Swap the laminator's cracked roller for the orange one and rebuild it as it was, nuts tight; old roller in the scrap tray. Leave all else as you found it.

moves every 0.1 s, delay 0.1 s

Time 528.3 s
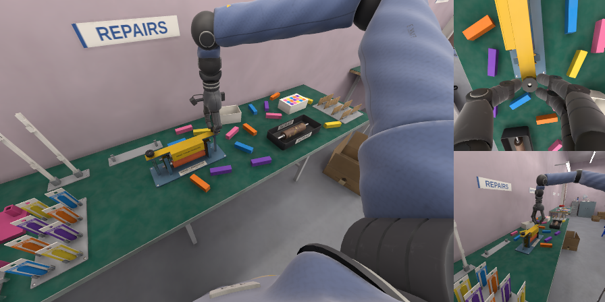C545 R490613396500600500466500594031t500472677i515525678m485525677e593508377

Rt500497500m500503501
R499498499500488500500
R499498499500469500500m500501500e500497499
R500497499501455500500m500501500
R500497499501452500500e500493497
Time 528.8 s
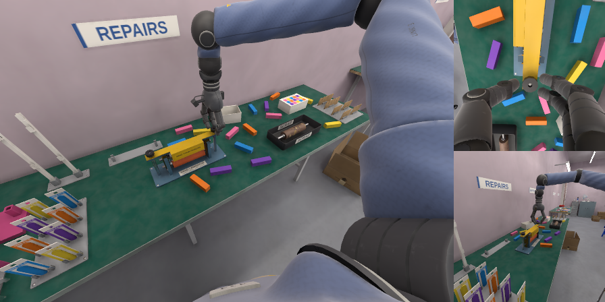C545 R490613396500600500434500575037t500469677i515529678m485528678e593506376

R500498500500452500500
R499498500500451500500e499493498
R500498500500452500500
R500498499500451500500e498494498
R499499499500451500500
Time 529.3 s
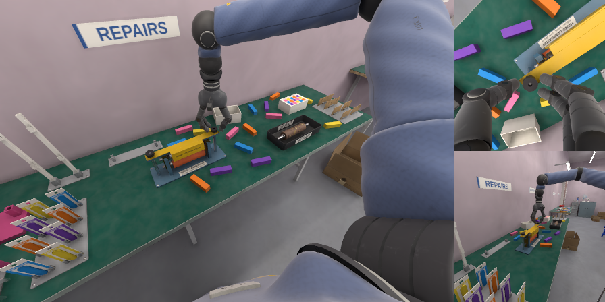C545 R490613396500600499400500496037t500469677i515529678m485529678e593502375

R499498499501450500500e498493497
R499498499501449500500
R499498499501450500500e497492497
R499499500500450500500
R499499499500449500500e497492498
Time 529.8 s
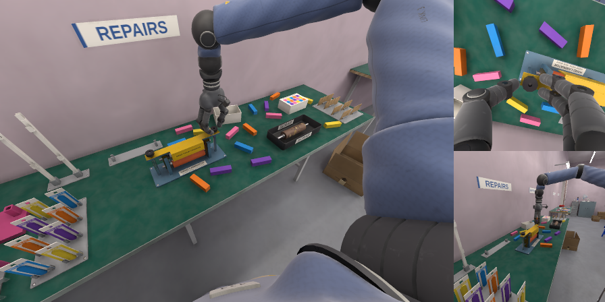C545 R489613397500600500442500418037t500469677i515529678m485529678e591497373

R499499499501450500500
R499498499501450500500
R499498499500450500500e496493497
R499498499500449500500
R499498498501449500500e496491496
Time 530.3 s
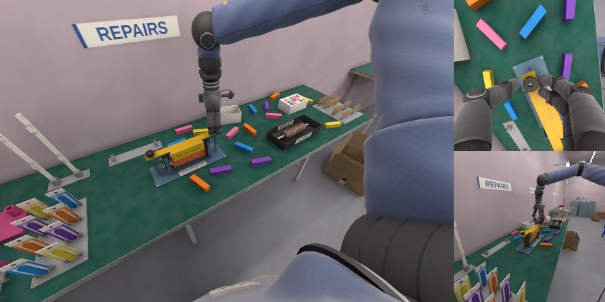C545 R489613397500600499530499405037t500469677i515529678m485529678e589492371

R499499498501450500500
R499498498500450500500e495491497
R499499499500449500500
R499498498501450500500
R500499498501450500500e496492496
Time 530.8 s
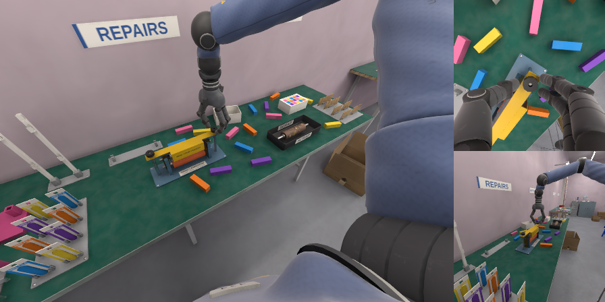C545 R489613396500600500594500466037t500469677i515529678m485529678e587487369

R500498498500449500500
R499498498500449500500e495489495
R499499498500450500500
R500499498500450500500
R500499498500450500500e495491495
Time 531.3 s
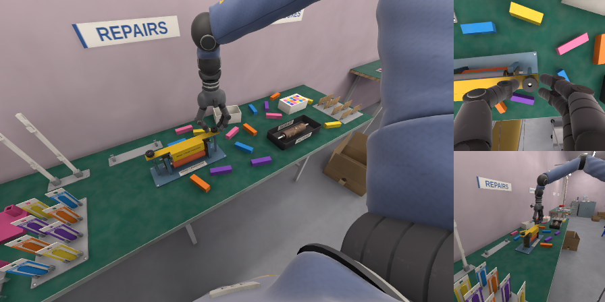C545 R489613396500600500584500554037t500469677i515529678m485529678e584481367

R500500498501449500500t500509500i500492500m500492500
R500500498501450500500t500503499i500499500m500498500
R500499499500455500500t500509497i500494498m500493498e495491496
R500499499500472500500t500501500i500495500m500495500
R500499499500490500500t500498501i500496501
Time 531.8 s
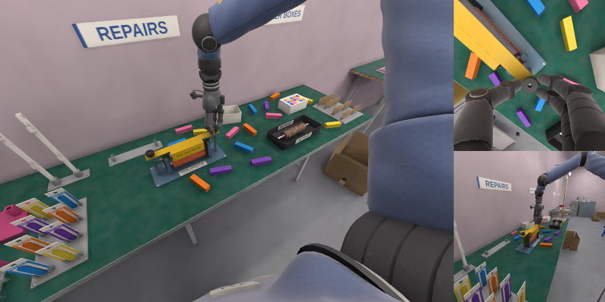C545 R489614396500600500521500598025t500475676i515523677m485522677e581476364

Rm500497501
Ri500496500m500496500
R499499499500505500500t500509497i500494498m500494498e504509505
R499499498500522500500t500518494i500489496m500489496e511523512
R499499498500540500500t500522492i500485494m500485494
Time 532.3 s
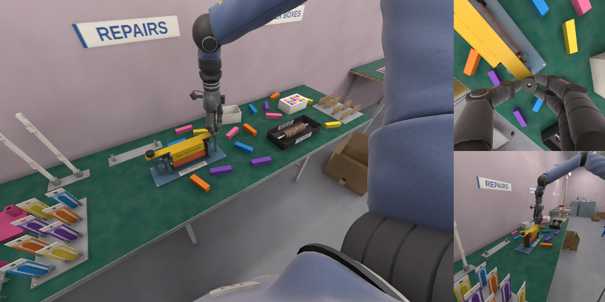C545 R489614396500600500532500595020t500476676i515519678m485519678e583479366

R499498499500549500500
R499498499500551500500t500520492i500485494m500484494
R499498499500551500500e505514507
R499498500500550500500
R499498500500551500500e503512505
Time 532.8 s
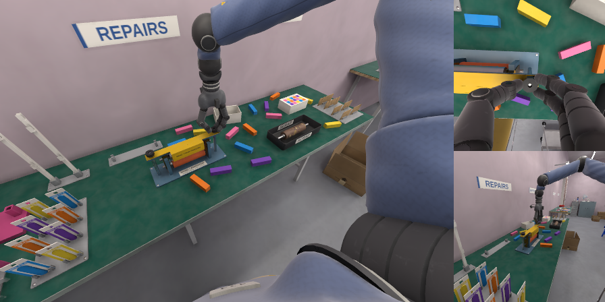C545 R489614396500600500594500533019t500477676i515519677m485518678e587487369

R499498500500551500500
R499498500500550500500
R499498500500550500500e504511505
R500498500500551500500
R500498500500550500500
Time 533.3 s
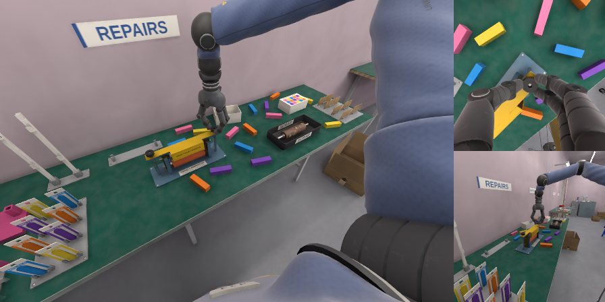C545 R489614396500600500584500445019t500477676i515519677m485519678e589493372

R500498500500548500500e502504502
R500498500500546500500e499499500
R500498499500546500500
R500498499500548500500e504510503
R500498500500550500500
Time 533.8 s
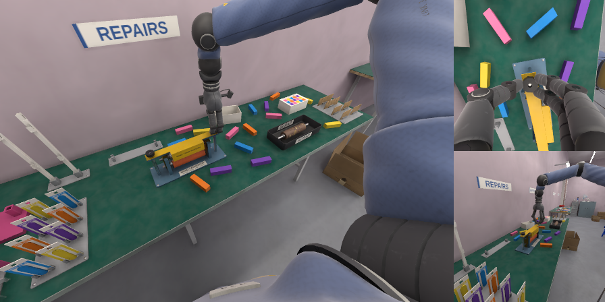C545 R489614396500600500513500401019t500477676i515519677m485519678e590495373

R500498499500551500500e503510504
R500498499500551500500
R500498499500550500500
R500498499500550500500e503510503
R500498499500550500500
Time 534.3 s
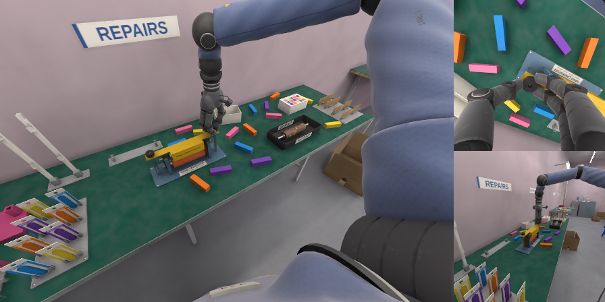C545 R489614396500600500429500430019t500477676i515519677m485519678e592500374

R500498498500550500500e502508503
R500498498500550500500
R500498498500550500500
R500498498500549500500e501510503
R500498498500549500500
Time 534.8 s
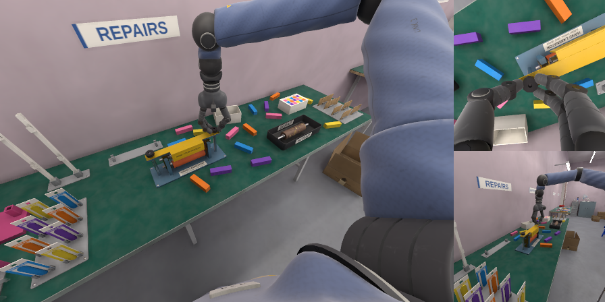C545 R490614396500600500401500513019t500477676i515519677m485519678e593505376

R500498498499548500500e501507502
R499498498499549500500t500516494i500487496m500485495
R499498498500549500500t500507498i500494498m500494498
R499498498500548500500t500499500i500501500m500501500e502507502
R499498498500541500500t500498500i500502500m500502500
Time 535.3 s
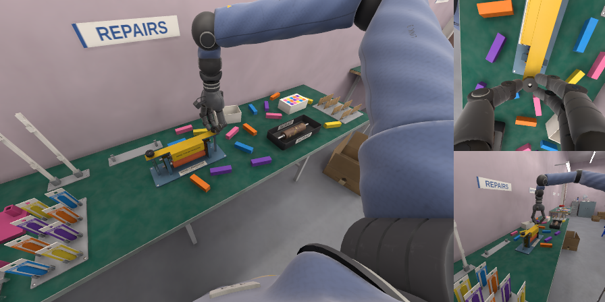C545 R489614396500600500447500585021t500476676i515520678m485520678e594508377

R499498498500523500500t500497500i500503500m500503500
Rt500497500i500504500m500503500
R500499499t500494500i500508500m500508500
Rt500496500m500507500
R499499499500495500500i500504500m500505500
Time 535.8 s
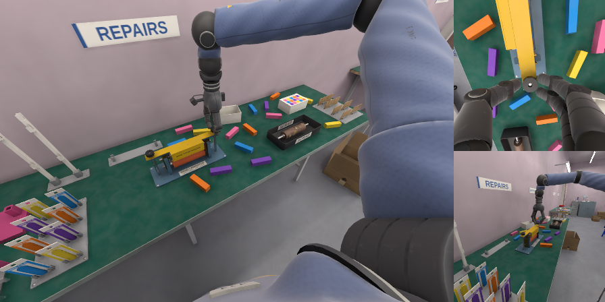C545 R490614396500600500466500594035t500470676i515528678m485528678e594509377

R499497499500478500500
R500496499500461500500e500494498
R500496499501453500500e499492497
R500497499501452500500e499492497
R500498499500452500500
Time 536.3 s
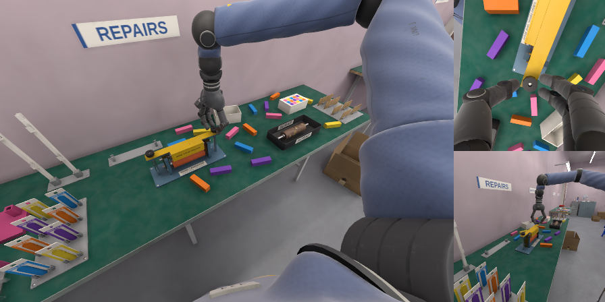C545 R490613396500600500416500554037t500470676i515529678m485529678e594505376

R499498500500452500500
R500498500501452500500e498494498
R500498499501451500500
R499498499500450500500
R499499499500450499500e498493498
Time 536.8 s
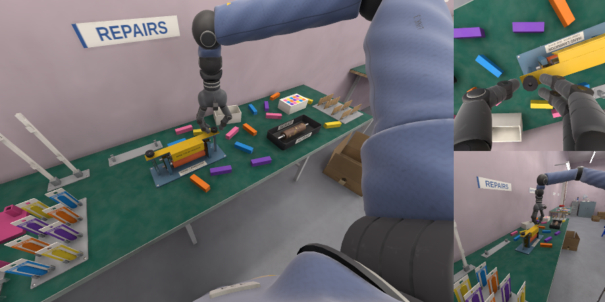C545 R490613396500600500405500469037t500470676i515529678m485529678e593502375

R499499500501450499500
R499498499501450500500
R499498499500449500500e499494498
R499498499500449500500
R499498499501449500500e496491497
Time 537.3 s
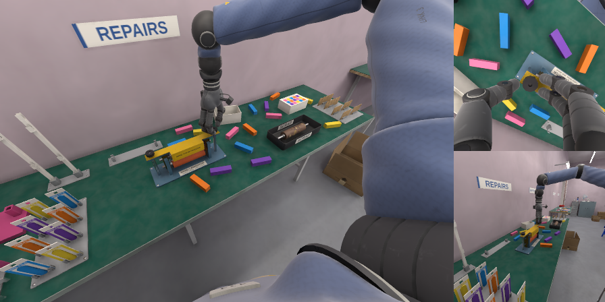C545 R489613397500600500467500405037t500470676i515529678m485529678e591498373

R499499499501450500500
R499498499500450500500
R499499498500450500500e496493497
R499499498500450500500
R499498498501450500500e496491496
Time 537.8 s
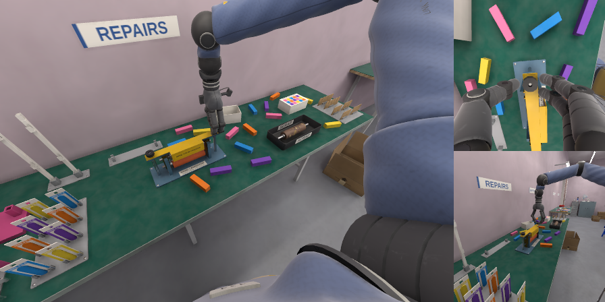C545 R489613396500600500555500417037t500470676i515529678m485529678e589492371

R499498499501449500500
R499498498500449500500e496491497
R500499498500449500500
R499498498500450500500e496491496
R500499498500450500500
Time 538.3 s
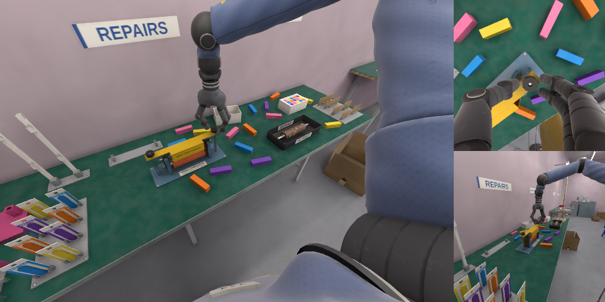C545 R489613396500600500600500493037t500470676i515529678m485529678e587487369

R499498498501450500500e496490495
R500498498501449500500
R500499498500449500500
R500500499500450500500t500504500i500496500m500495500e495492496
R500500499500450500500t500511500i500489500m500488500
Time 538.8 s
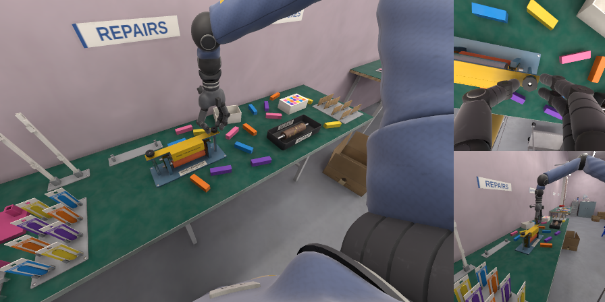C545 R489613396500600500566500575035t500470676i515528678m485528678e584481366

R500500498500450500500t500504499i500496499m500496499
R500500498500462500500t500499500i500498500m500497500e496493497
R500499499500482500500t500503499i500499499m500497499
Rt500511497i500492498m500491498
Rt500519494i500486496m500485495
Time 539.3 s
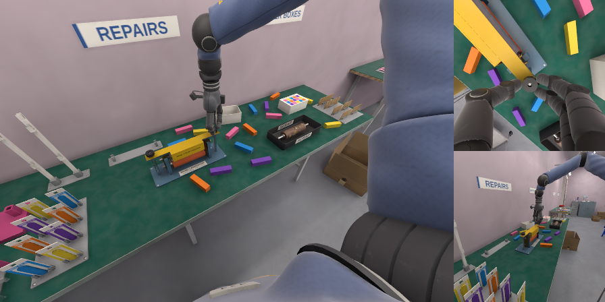C545 R489613396500600500519500598022t500476676i515521677m485520678e582477365

Rt500521492i500485495m500484494
R499499499501510500500e509516508
R499499499500529500500m500485494e513526513
R500498500500544500500i500486495
R499499500500550500500
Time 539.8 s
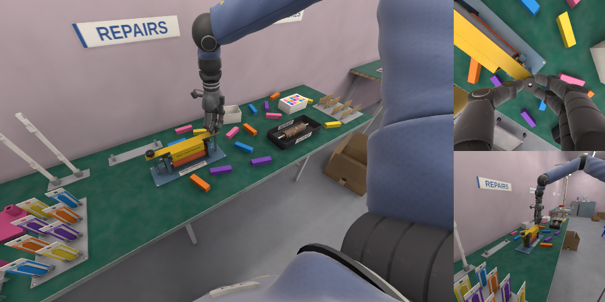C545 R489613396500600500552500585019t500477676i515519677m485519677e586484368

R499499500500551500500
R499498500500550500500e504512506
R499499500500551500500
R499499500500551500500
R500498500500551500500e503511504
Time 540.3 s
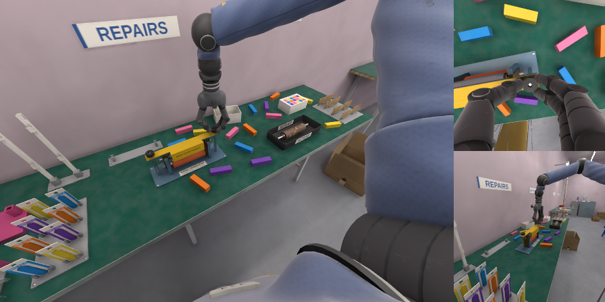C545 R489614396500600500599500510019t500478676i515519677m485519677e589491371

R500499500500550500500
R500499500500549499500
R500498500500547500500e502508504
R500498500500546500500e500501501
R500499499500547500500
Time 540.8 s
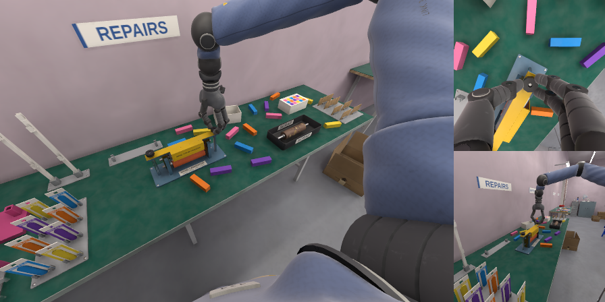C545 R489614396500600500571500430019t500478676i515519677m485519677e590494372

R500499499500549500500e502508503
R500498499500550500500
R500498499500551500500
R500499499500550500500e503511504
R500499499500550500500
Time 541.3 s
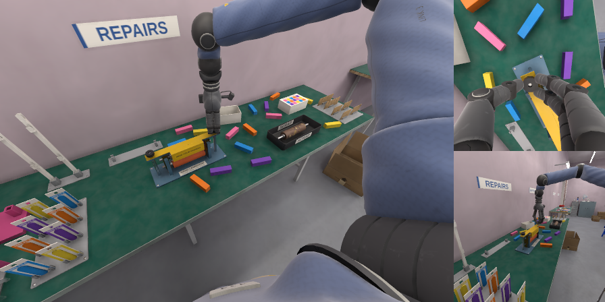C545 R489614396500600500489500401019t500478676i515519677m485519677e591498374

R500498499500551500500e503509503
R500498499500551500500
R500499498500550500500e503510503
R500499498500550500500
R500498498500549500500e503509503
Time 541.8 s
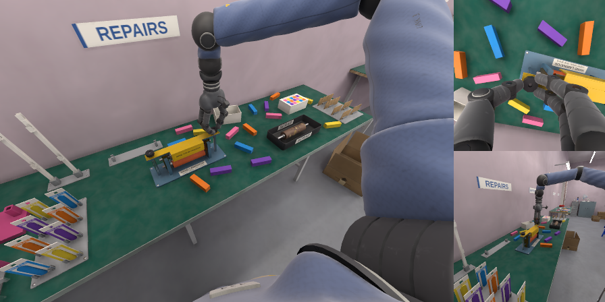C545 R490614396500600500414500448019t500478676i515519677m485519677e592503375

R500499498500549500500
R500499498500549500500e503509503
R500498498500549500500
R499499498500548500500e501509503
R499499498500547500500
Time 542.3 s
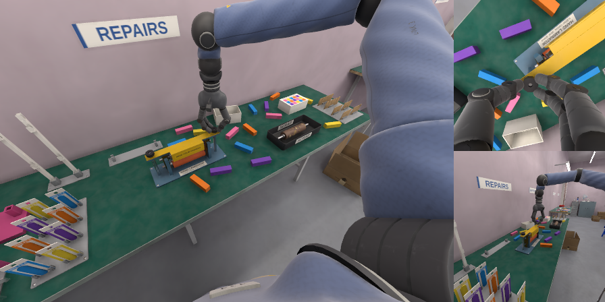C545 R490614396500600500406500534019t500478676i515519677m485519677e593507376

R499498498500547500500t500516494i500489496m500488496e501500500
R499499498500548500500t500506498i500496499m500495499e502498499
R499498498500548500500t500499500i500501500m500501500
R499498499500539500500t500498500i500502500m500502500
R499499499500522500500t500497500i500503500m500503500
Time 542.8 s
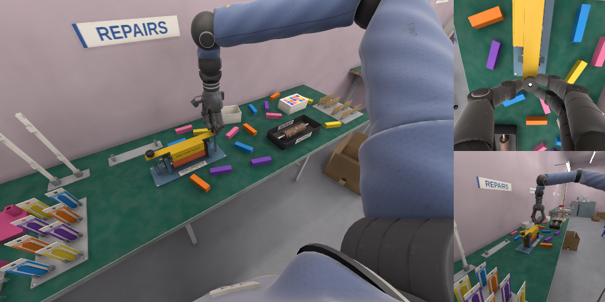C545 R490614396500600500460500592023t500476676i515521677m485521678e593508377

Rt500496500i500504500m500504500
Rt500494500i500507500m500506500
Rt500496500m500505500
R500499499500492500500m500504500e502498499
R500498499500473500500i500502501
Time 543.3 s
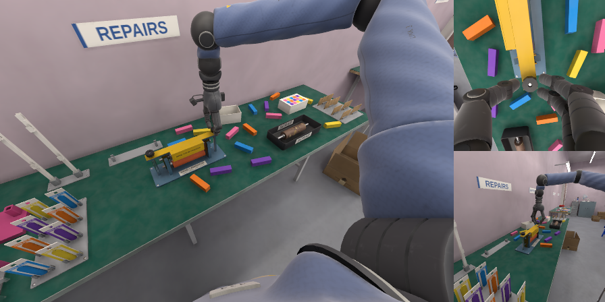C545 R489614396500600500462500593036t500470676i515528677m485528678e593508377

R500497499500458500500e501494498
R500497499500451500500
R500497500501450500500e500493497
R500497500501451500500
R500498499500451500500e499495498
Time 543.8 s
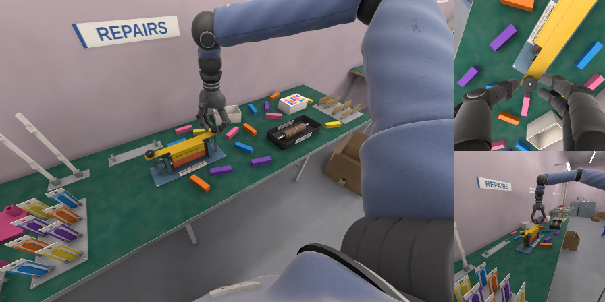C545 R490613396500600500406500534037t500470676i515529678m485529678e593504375

R499498499500450500500
R499498500500450500500e498493498
R499499499500450500500
R499499499501451500500e498492497
R499498499501451500500
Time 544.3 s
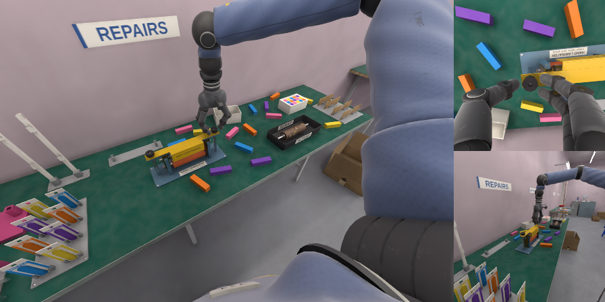C545 R489613396500600500415500447037t500470676i515529678m485529678e592500374

R499498499501450500500
R499499499500450500500e497494498
R499499500500450499500
R499498499501450500500
R499498498501450500500e498492497
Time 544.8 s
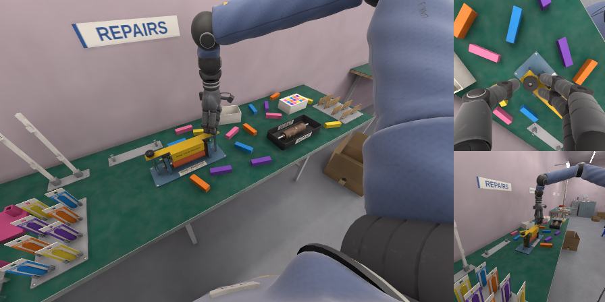C545 R489613397500600500490500400037t500470676i515529678m485529678e590495373

R500499498500450500500
R498498499500450500500e495491497
R499499499500451500500
R499498499501450500500
R500499498501451500500e496491496
